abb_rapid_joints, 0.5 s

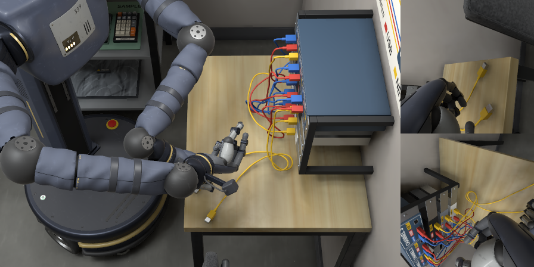R joints 102 30 -115 72 -9 47 -103, 624 1 232, -14 98 12, 26 15 -95, 14, tips 15 26 124, 15 67 125, 6 44 74, -10 40 66, -22 39 60. L joints 76 -9 -93 73 35 -105 67, 550 -66 45, 1 50 -86, -100 2 0, 15, tips 17 -25 107, 17 -68 107, 7 -44 74, -10 -40 66, -22 -39 60. Torso joints 647. Camera 1019 -656 1394, -34 43 -84, 81 58 -3
T_ROB_R: MoveAbsJ [101.8,30.4,-115.3,72.4,-9.3,47.5,-102.8], vmax, fine, tool0;
T_ROB_R: g_MoveTo 14.5;
T_ROB_R: Set_thumb [15.0,26.1,124.2];
T_ROB_R: Set_index [15.3,67.5,125.2];
T_ROB_R: Set_middle [6.4,43.6,74.3];
T_ROB_R: Set_ring [-9.8,40.3,66.3];
T_ROB_R: Set_little [-21.5,39.0,59.6];
T_ROB_L: MoveAbsJ [76.4,-8.9,-92.8,72.7,34.7,-104.5,67.0], vmax, fine, tool0;
T_ROB_L: g_MoveTo 15.3;
T_ROB_L: Set_thumb [17.1,-25.5,106.5];
T_ROB_L: Set_index [17.2,-67.7,107.3];
T_ROB_L: Set_middle [6.6,-43.8,74.0];
T_ROB_L: Set_ring [-10.0,-40.0,65.8];
T_ROB_L: Set_little [-21.6,-38.6,59.7];
Set_torso [646.9];

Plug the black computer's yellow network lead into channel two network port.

T_ROB_R: MoveAbsJ [101.8,30.4,-115.3,72.4,-9.3,47.4,-102.7], vmax, fine, tool0;
T_ROB_R: g_MoveTo 14.7;
T_ROB_R: Set_thumb [14.8,25.9,124.9];
T_ROB_R: Set_index [14.5,67.7,125.6];
T_ROB_R: Set_middle [6.5,43.6,74.7];
T_ROB_R: Set_ring [-9.8,40.4,66.4];
T_ROB_R: Set_little [-21.2,39.0,58.7];
T_ROB_L: MoveAbsJ [72.6,-8.9,-94.6,70.7,32.1,-101.0,68.8], vmax, fine, tool0;
T_ROB_L: g_MoveTo 15.0;
T_ROB_L: Set_thumb [17.5,-25.3,106.6];
T_ROB_L: Set_index [17.7,-68.0,107.8];
T_ROB_L: Set_middle [6.6,-43.9,74.1];
T_ROB_L: Set_ring [-10.1,-39.9,65.7];
T_ROB_L: Set_little [-21.4,-38.6,59.7];
